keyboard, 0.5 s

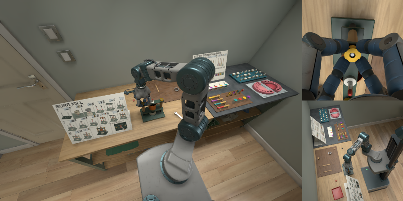R -59 566 454, 0 100 0, 43 0 90, 23, tips 0 -22 156, 21 0 156, 0 20 156, -20 0 156. Base. Head -15 50. Camera 1561, 0 77 64, 100 0 0

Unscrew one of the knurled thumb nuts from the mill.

> q64 x15
